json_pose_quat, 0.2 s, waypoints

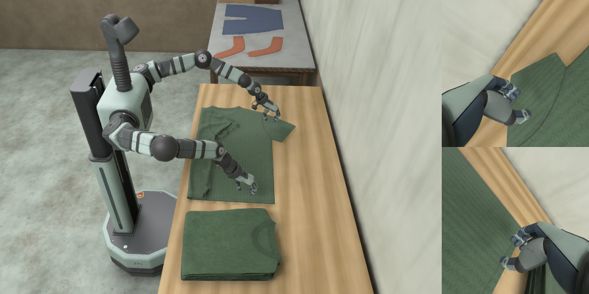R 573 -249 51, -3 0 -100, 100 -1 -3, 34, tips 13 16 104, 18 63 105, 4 62 105, -11 63 103. L 703 238 50, -1 0 -100, -100 0 1, 33, tips 13 -16 105, 18 -62 105, 4 -62 105, -10 -63 102. Base. Camera 537 -1233 1188, -5 74 -67, 100 6 -1
{"right": {"position": [0.573, -0.249, 0.051], "rotation": [0.011, -0.709, -0.705, 0.010], "gripper": 0.034, "thumb": [0.013, 0.016, 0.104], "index": [0.018, 0.063, 0.105], "middle": [0.004, 0.062, 0.105], "ring": [-0.011, 0.063, 0.103]}, "left": {"position": [0.703, 0.238, 0.050], "rotation": [0.004, 0.706, -0.708, -0.006], "gripper": 0.033, "thumb": [0.013, -0.016, 0.105], "index": [0.018, -0.062, 0.105], "middle": [0.004, -0.062, 0.105], "ring": [-0.010, -0.063, 0.102]}, "base": [0.000, 0.000, 0.000]}

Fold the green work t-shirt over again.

{"right": {"position": [0.588, -0.253, 0.047], "rotation": [-0.001, -0.710, -0.705, 0.001], "thumb": [0.012, 0.016, 0.104], "index": [0.018, 0.063, 0.106], "ring": [-0.011, 0.062, 0.102]}, "left": {"position": [0.720, 0.238, 0.046], "rotation": [-0.003, 0.706, -0.708, 0.001], "middle": [0.004, -0.062, 0.106], "ring": [-0.011, -0.063, 0.102]}, "base": [-0.001, 0.000, 0.000]}
